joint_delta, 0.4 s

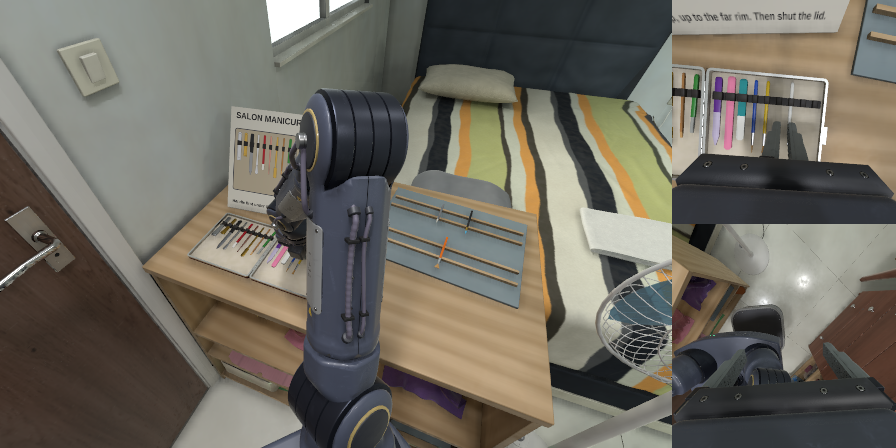R joints 24 -25 26 104 -9 98 -2, 240 -259 322, 0 0 -100, 0 -100 0, 110. L joints 17 12 -73 118 44 32 -75, 142 578 43, 21 21 -96, 72 -70 0, 10. Torso joints 443. Base. Head 67 44. Camera 3 76 660, 28 66 -70, 92 -39 0

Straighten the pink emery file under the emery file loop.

L773483601509758594135501
